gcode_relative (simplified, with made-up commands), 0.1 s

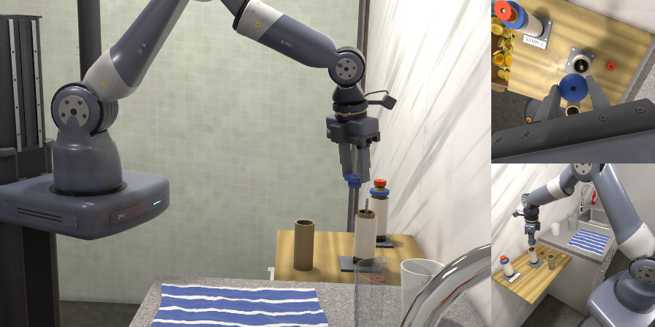R 587 217 199, 9 14 -99, 86 -52 1, 42. Base. Camera 942 -937 476, -46 86 -21, 88 47 1

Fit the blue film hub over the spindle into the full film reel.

G91 G1 X0.3 Y0.9 Z-0.7 A0.0 B0.0 C0.0 S28.2
